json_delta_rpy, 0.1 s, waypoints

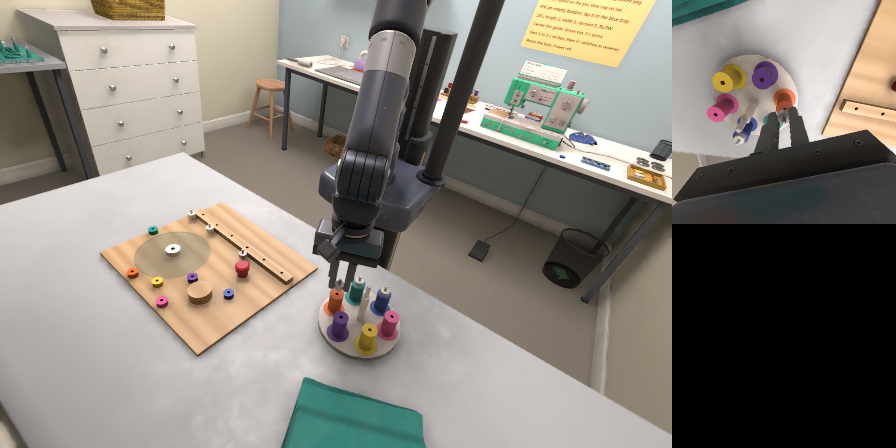R 470 168 87, 0 0 -100, 38 -92 0, 17. Base. Camera 889 354 546, -72 -37 -58, -54 83 14

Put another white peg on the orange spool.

{"arm": {"position": {"x": -1.0, "y": -1.7, "z": -5.1}, "rotation": {"roll": -0.6, "pitch": -2.8, "yaw": 0.0}, "grip": 0.11}, "base": {"forward": 0.0, "left": 0.2, "turn_left": 0.0}}
